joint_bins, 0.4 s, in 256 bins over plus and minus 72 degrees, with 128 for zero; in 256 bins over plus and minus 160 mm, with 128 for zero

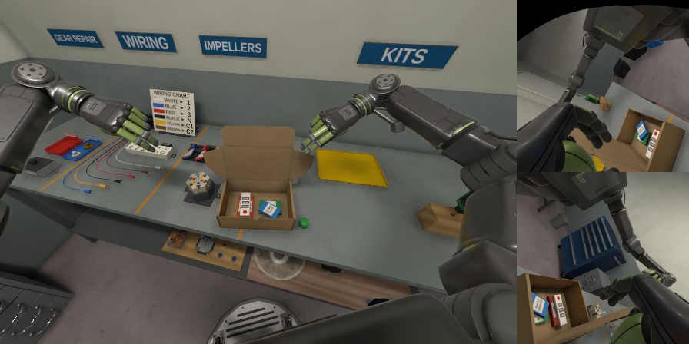R joints 86 61 -78 76 146 -90 -108, 474 -270 245, 20 47 -86, -49 81 33, 82, tips 15 -2 124, 24 96 126, 6 96 125, -10 40 66, -21 39 60. L joints 83 37 -56 56 133 -107 -103, 515 188 293, 9 -51 -85, 67 66 -33, 32, tips 15 -24 125, 24 -70 125, 7 -70 125, -10 -40 66, -22 -39 60. Torso joints 396. Base. Head -12 46. Camera 102 -18 566, 68 -14 -72, -21 -98 0

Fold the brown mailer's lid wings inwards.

128 117 129 120 126 124 126 219 128 128 128 128 128 128 128 128 128 128 128 128 128 128 128 128 128 128 128 128 128 128 83 128 128 128 128 128 128 128 128 128 128 128 128 128 128 128 128 131 135 121 128 128
